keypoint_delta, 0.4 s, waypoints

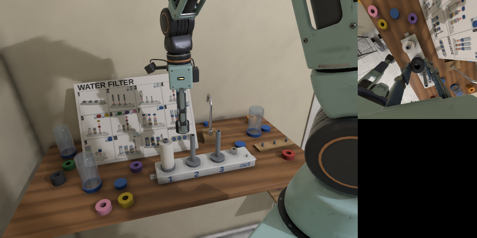R -7 323 589, 0 100 0, -6 0 100, 41. Base. Camera 1367, -2 47 88, 100 5 0

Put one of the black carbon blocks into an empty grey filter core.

R529508497500499510501499491 B500500500
